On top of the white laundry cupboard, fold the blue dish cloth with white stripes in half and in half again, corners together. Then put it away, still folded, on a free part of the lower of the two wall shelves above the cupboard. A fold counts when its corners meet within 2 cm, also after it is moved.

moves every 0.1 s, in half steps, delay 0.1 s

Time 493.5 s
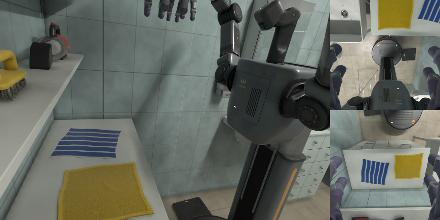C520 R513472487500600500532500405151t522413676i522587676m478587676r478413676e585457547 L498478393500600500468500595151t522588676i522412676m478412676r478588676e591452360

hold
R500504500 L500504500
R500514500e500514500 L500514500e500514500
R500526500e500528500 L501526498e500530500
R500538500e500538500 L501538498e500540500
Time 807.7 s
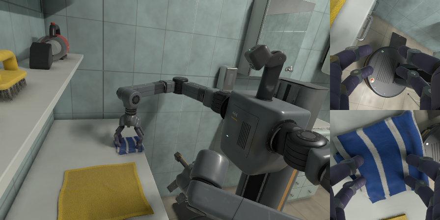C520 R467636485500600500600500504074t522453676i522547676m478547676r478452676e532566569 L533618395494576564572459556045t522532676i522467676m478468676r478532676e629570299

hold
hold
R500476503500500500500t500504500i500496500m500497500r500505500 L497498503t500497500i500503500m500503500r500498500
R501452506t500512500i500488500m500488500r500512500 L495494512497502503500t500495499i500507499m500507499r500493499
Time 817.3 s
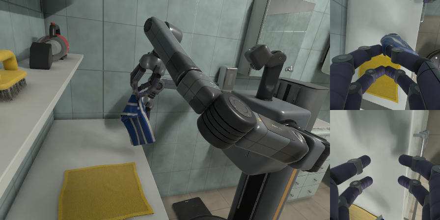C520 R465619527455588485584547528049t522466676i522534676m478535676r478466676e588570586 L477552458459590516586532539000t522506677i522487677m478495677r478507676e543537360

hold
hold
hold
hold
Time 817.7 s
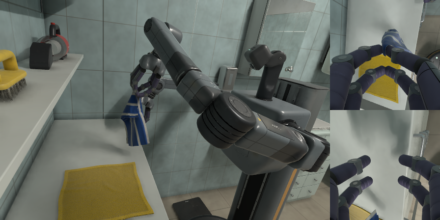C520 R465619527455588485584547528049t522466676i522534676m478535676r478466676e588570586 L477553458459590515586533539000t522506677i522487677m478495677r478507676e543537360

hold
hold
L501498498
hold
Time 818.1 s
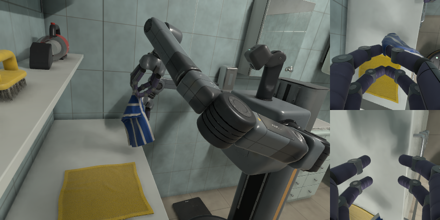C520 R465619527455588485584547528049t522466676i522534676m478535676r478466676e588570586 L477553458459590515586533539000t522506677i522487677m478495677r478507676e543537360

hold
hold
hold
hold
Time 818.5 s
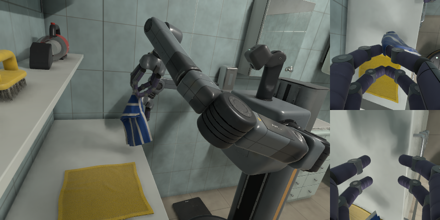C520 R465619527455588485584547528049t522466676i522534676m478535676r478466676e588570586 L477552458459590515586533539000t522506677i522487677m478495677r478507676e543537360

hold
hold
hold
hold
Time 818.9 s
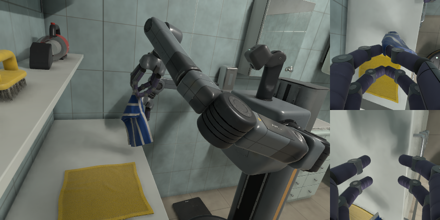C520 R465619527455588485584547528049t522466676i522534676m478535676r478466676e588570586 L477552458459590515586533539000t522506677i522487677m478495677r478507676e543537360

hold
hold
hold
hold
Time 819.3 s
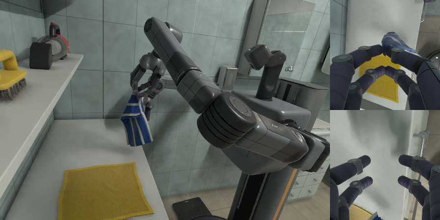C520 R465619527455588485584547528049t522466676i522534676m478535676r478466676e588570586 L477552458459590515586533539000t522506677i522487677m478495677r478507676e543537360

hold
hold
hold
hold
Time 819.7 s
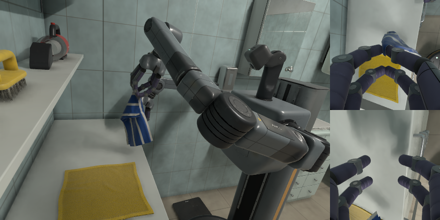C520 R465619527455588485584547528049t522466676i522534676m478535676r478466676e588570586 L477552458459590515586533539000t522506677i522487677m478495677r478507676e543537360

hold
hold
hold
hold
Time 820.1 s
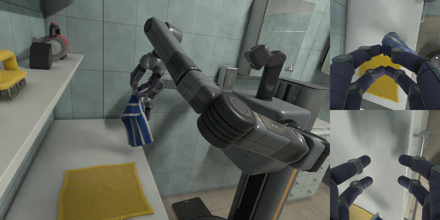C520 R465619527455588485584547528049t522466676i522534676m478535676r478466676e588570586 L477552458459590515586533539000t522506677i522487677m478495677r478507676e543537360

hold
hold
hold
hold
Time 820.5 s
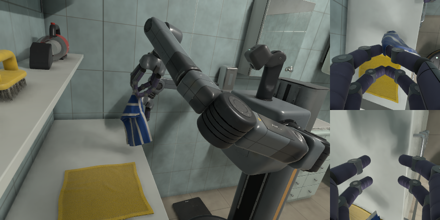C520 R465619527455588485584547528049t522466676i522534676m478535676r478466676e588570586 L477552458459590515586533539000t522506677i522487677m478495677r478507676e543537360

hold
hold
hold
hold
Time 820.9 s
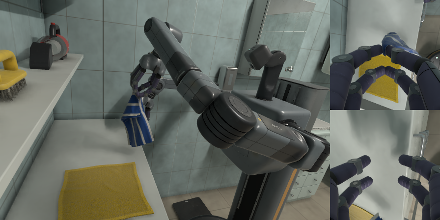C520 R465619527455588485584547528049t522466676i522534676m478535676r478466676e588570586 L477552458459590515586533539000t522506677i522487677m478495677r478507676e543537360

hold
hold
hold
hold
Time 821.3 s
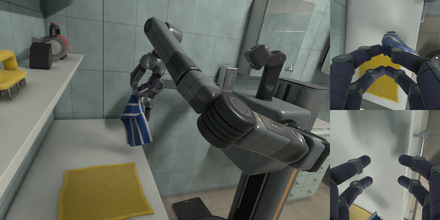C520 R465619527455588485584547528049t522466676i522534676m478535676r478466676e588570586 L477552458459590515586533539000t522506677i522487677m478495677r478507676e543537360

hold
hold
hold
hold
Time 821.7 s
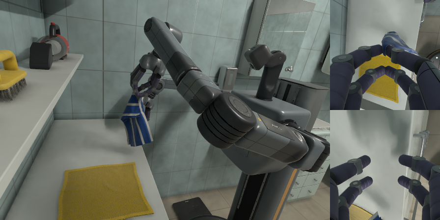C520 R465619527455588485584547528049t522466676i522534676m478535676r478466676e588570586 L477552458459590515586533539000t522506677i522487677m478495677r478507676e543537360

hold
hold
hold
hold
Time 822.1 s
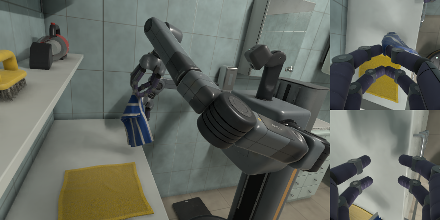C520 R465619527455588485584547528049t522466676i522534676m478535676r478466676e588570586 L477552458459590515586533539000t522506677i522487677m478495677r478507676e543537360

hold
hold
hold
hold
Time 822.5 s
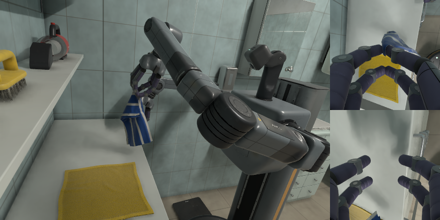C520 R465619527455588485584547528049t522466676i522534676m478535676r478466676e588570586 L477552458459590515586533539000t522506677i522487677m478495677r478507676e543537360

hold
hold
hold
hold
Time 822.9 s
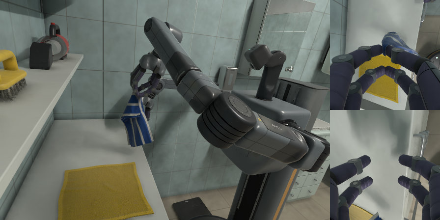C520 R465619527455588485584547528049t522466676i522534676m478535676r478466676e588570586 L477552458459590515586533539000t522506677i522487677m478495677r478507676e543537360

R505496491493506496500 L497500500504486498500
R507492482486512491500 L494500498507470498500
R508492481486514489500 L493498496507466498500
R508492481487514487500e486508501 L491498498506466499500
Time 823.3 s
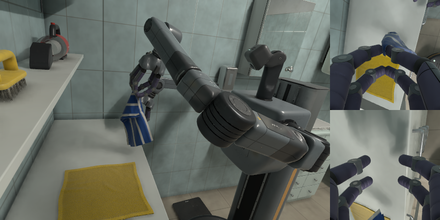C520 R466619525457589482586546522049t522466676i522534676m478535676r478466676e587570586 L477553458458590513582531549000t522506677i522487677m478495677r478507676e543536361

R509492479485514487500e483504499 L491498498506466499500
R509492479485514487500e487498500 L493498496507466498500
R509494479485512487500e492498501 L493498496507466498500
R509492479486512489500e490500500 L493498499507466498500
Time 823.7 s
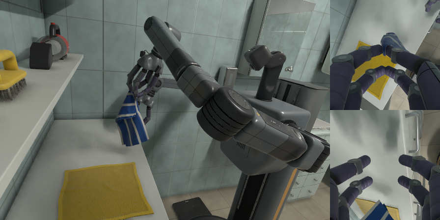C520 R468617520464590477592538507049t522466676i522534676m478535676r478466676e584570586 L475552457457590506566527570000t522506677i522487677m478495677r478507676e543534364

R511494481486514489500 L493500499507466498500
R508492481485514487500 L491498498507466498500
R508492481485512487500 L493498496505466497500
R508492481486512489500 L493500496504466498500
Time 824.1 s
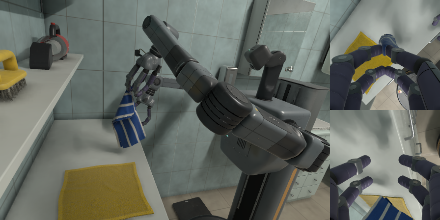C520 R470616516469591471595531495049t522466676i522534676m478535676r478466676e582570586 L473552457458591501549522585000t522505677i522487677m478495677r478507676e543532368

R508492481486514489500 L491500498506466499500
R509492479485514487500 L491498498507466498500
R511494481485514487500 L493498499507466498500e503484521
R511494481486514489500 L491498498507466498500e507476519
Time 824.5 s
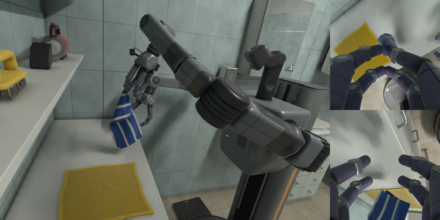C520 R472614511475589463596519481049t522466676i522534676m478535676r478466676e581570586 L471552456461592493522517596000t522505677i522487677m478495677r478507676e542530373

R509492479486514489500 L493498496506466499500e506482521
R509492479486512489500 L493498496507468498500e503490521
R508492481483512489500 L491498498507468498500e505486522
R507494482485512490500 L491498498507468498500e508480522
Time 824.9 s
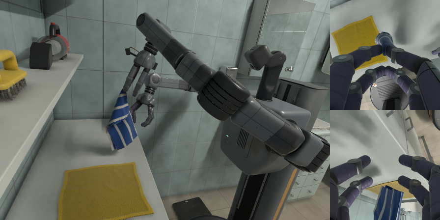C520 R475612506479587456595508469049t522466676i522534676m478535676r478466676e581570586 L469552455465593488496512599000t522505677i522487677m478495677r478507676e544526378

R506496489492508494500 L496498499503480500500e507486514
hold
hold
hold
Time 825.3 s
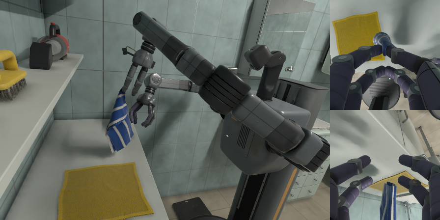C520 R476611504480585452593501463049t522466676i522534676m478535676r478466676e581570586 L468552455468593485481509598000t522505677i522487677m478495677r478507676e545523381

hold
hold
hold
R500500497
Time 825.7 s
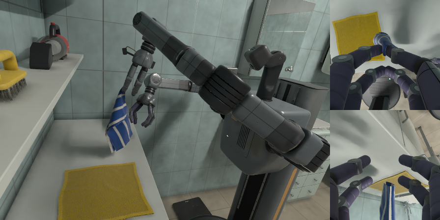C520 R476611504480585452593501463049t522466676i522534676m478535676r478466676e581570586 L468552455467593485481509598000t522505677i522487677m478495677r478507676e545523381

hold
hold
hold
hold
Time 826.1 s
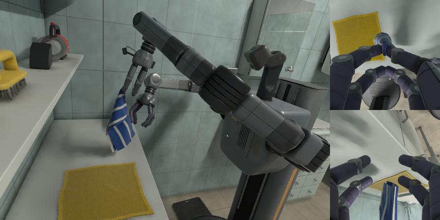C520 R476611504480585452593501463049t522466676i522534676m478535676r478466676e581570586 L468552455467593485481509598000t522505677i522487677m478495677r478507676e545523381

hold
hold
hold
hold
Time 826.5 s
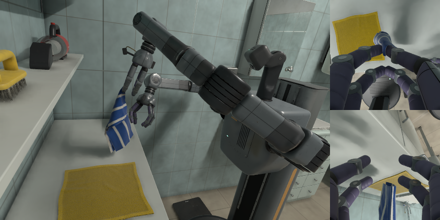C520 R476611504480585452593501463049t522466676i522534676m478535676r478466676e581570586 L468552455467593485482509598000t522505677i522487677m478495677r478507676e545523381

hold
hold
hold
hold
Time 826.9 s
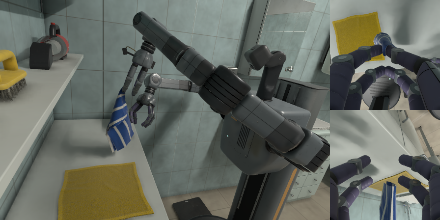C520 R476611504480585452593501463049t522466676i522534676m478535676r478466676e581570586 L468552455467593485482509598000t522505677i522487677m478495677r478507676e545523381

R500500474501504498500t500505500i500496500m500496500r500504500
R500502450501506498500i500495500m500495500r500505500
R499504442501506498500t500506500i500495500r500505500 L500500497
R499504445503506497500t500504500i500495500m500495500r500505500
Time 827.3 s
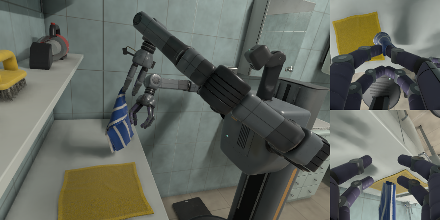C520 R476612498480586453592500461043t522469676i522531676m478532676r478468676e578569586 L468552455467593485482509598000t522505677i522487677m478495677r478507676e545523381

R501504446504506498500t500504499i500495499m500496499r500504499
R499504445503508500500t500509498i500488497m500488497r500512497
R499504445501508498500t499500500i500499500m500499500r500501500
R499504448501506498500t500497501i500503501
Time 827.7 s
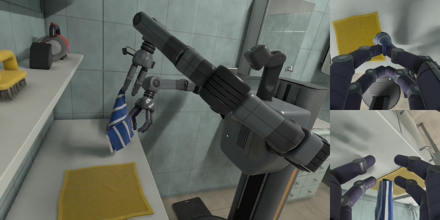C520 R476613488479587455590500457032t522474676i522526675m478527675r478473675e569567585 L468552455467593485482509598000t522505677i522487677m478495677r478507676e545523381

R498502467
R500500490m500502501
R502500501500500500500
hold
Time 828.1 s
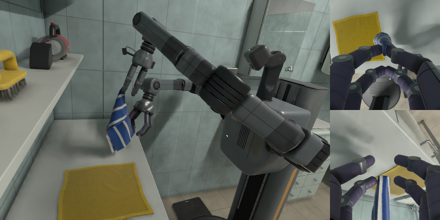C520 R475614479478588457589500454034t522473676i522526676m478526676r478474676e563566583 L468552455467593485481509598000t522505677i522487677m478495677r478507676e545523381

hold
hold
hold
hold
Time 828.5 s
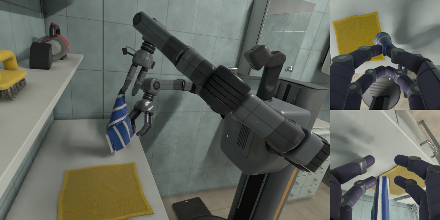C520 R475614479478588457589500454034t522473676i522527676m478527676r478474676e563566583 L468552455467593485482509598000t522505677i522487677m478495677r478507676e545523381

hold
hold
hold
R496498499t500505500i500495500m500495500r500504500
R490500502
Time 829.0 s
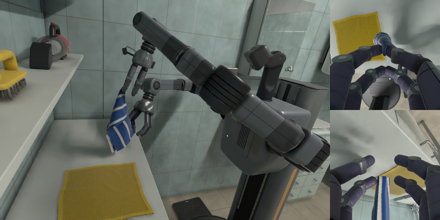C520 R475614479478588457589500454034t522473676i522527676m478527676r478474676e563566583 L468552455467593485482509598000t522505677i522487677m478495677r478507676e545523381

R487500503t500505500m500495500r500504500
R489500501t500505500i500495500m500495500r500504500
Rt500505500m500495500r500504500
Rt500505500i500495500m500495500r500504500
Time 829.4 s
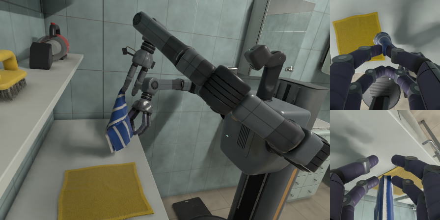C520 R473614480478588457589499454020t522481676i522520676m478520676r478479676e562566583 L468552455467593485482509598000t522505677i522487677m478495677r478507676e545523381

Rt500505500i500495500m500495500r500504500
Rt500505500i500495500m500495500r500504500
R500500500t500505500i500495500m500495500r500504500
Rt500505500i500495500m500495500r500504500
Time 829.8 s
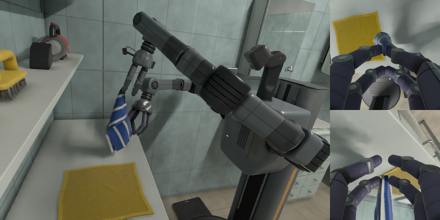C520 R473614480478588457589500454010t522486676i522515676m478515676r478483676e561566583 L468552455467593485482509598000t522505677i522487677m478495677r478507676e545523381

Rt500505500i500495500m500495500r500504500
Rt500505500i500495500m500494500r500505500
Rt500505500i500495500m500494500r500504500
Rt500506500i500495500m500494500r500505500
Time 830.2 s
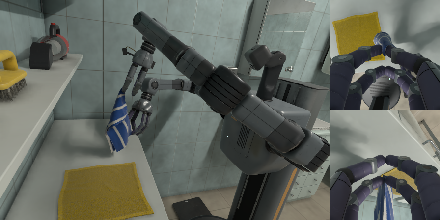C520 R473614480478588457589500454000t522493676i522510676m478509677r478488676e561566583 L468552455467593485482509598000t522505677i522487677m478495677r478507676e545523381

Ri500494499m500493499r500506499
Ri500492499r500507499
Rt500506497i500492496m500492496r500507497
Rt500514493i500481491m500480491r500518492
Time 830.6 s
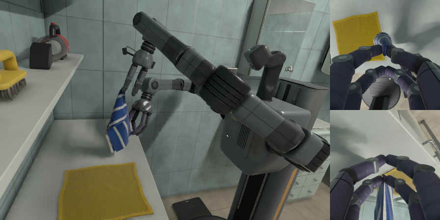C520 R473614480478588457589500454000t522495677i522509677m478508678r478488677e561566583 L468552455467593485482509598000t522505677i522487677m478495677r478507676e545523381

Rt500523488i500469483m500468482r500530484
Rt500528484i500461476m500460475r500539477
Rt500527484
hold
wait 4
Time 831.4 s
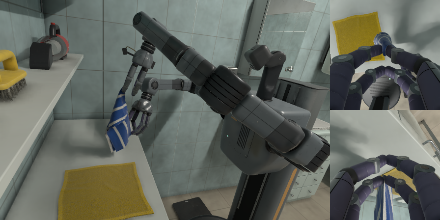C520 R473614480478588457589500454000t522497677i522509677m478507678r478488677e561566583 L468552455467593485482509598000t522505677i522487677m478495677r478507676e545523381

hold
hold
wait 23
R487490523506492502500 L495506493500514497500
R471480544512484505500 L489512485497530495500
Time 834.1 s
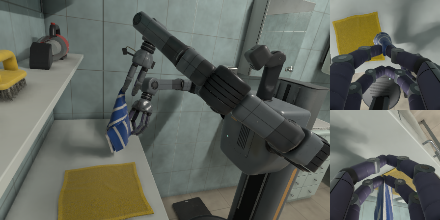C520 R473614480478588457589499454000t522497677i522509677m478507678r478488677e561566583 L468552455467593485482509598000t522505677i522487677m478495677r478507676e545523381

R466478550513480506500 L486514483495536493500
R468480549513480506500 L484516484496538492500
R468478551513480506500 L486514486498536493500
R468478551513482506500 L486514486497536495500
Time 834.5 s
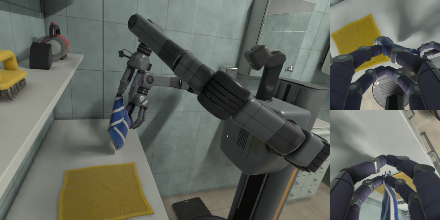C520 R466609490480590462594507467000t522497677i522509677m478507678r478488677e560566583 L465555452469595491508512599000t522505677i522487677m478495677r478507676e544526377

R466478547512482507500 L486516486494536495500
R465478546514480509500 L487520487494536495500
R463480542514480509500 L490526490491534498500
R458480535514482511500 L492530491489534501500
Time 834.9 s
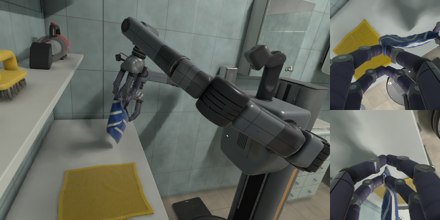C520 R460605500481592467597513480000t522497677i522509677m478507678r478488677e557565582 L462558450471596495532515594000t522505677i522487677m478495677r478507676e542530373

R458480532514482511500 L492532491487534500500
R458480532514482511500 L494534492487534500500
R456478534514482511500 L492534494486534501500
R456480534513482513500 L492536494487534503500
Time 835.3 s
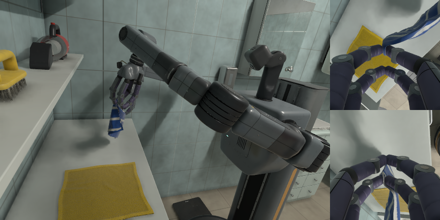C520 R449600509477594474597523499000t522497677i522509677m478507678r478488677e552564580 L460566448470595494558523578000t522505677i522487677m478495677r478507676e542533370

R457480530511484515500 L491542495487534503500
R456476528511486515500 L487550497486534504500
R453474526510486516500 L482556500485532506500
R453478526509488518500 L480560502485532508500
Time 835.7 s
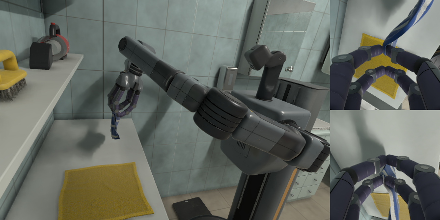C520 R440596516472594478594531512000t522497677i522509677m478507677r478488677e548564578 L458574447467594493574531560000t522505677i522487677m478495677r478507676e541536368

R456478525509488518500 L479562503484532510500
R460476524509488518500 L482558503485530508500
R474484515 L490534502492520504500
R492496504502498504500 L497510497
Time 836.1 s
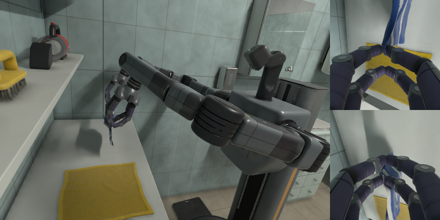C520 R428590522462590481587542525000t522497677i522509677m478507677r478488677e545563577 L453589447458590490584542534000t522505677i522487677m478495677r478507676e540541366

hold
R503500500
hold
hold
